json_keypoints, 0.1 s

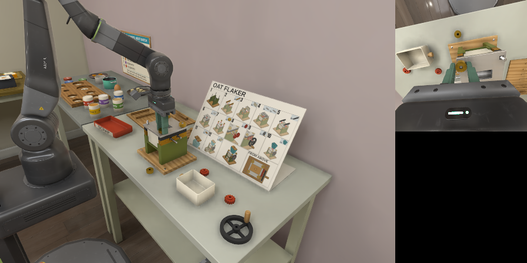R 407 -201 1022, 0 0 -100, 8 100 0, 27. Base. Camera -20 -872 1431, 59 66 -47, 76 -65 2
{"arm": {"points": [407.3, -201.0, 1141.8, 405.5, -224.0, 1021.7, 409.4, -177.4, 1021.8]}, "base": [0.0, 0.0, 0.000]}

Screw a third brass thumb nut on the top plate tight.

{"arm": {"points": [407.0, -200.9, 1141.3, 419.0, -229.7, 1021.4, 394.0, -173.3, 1021.2]}, "base": [0.2, 0.0, 0.000]}
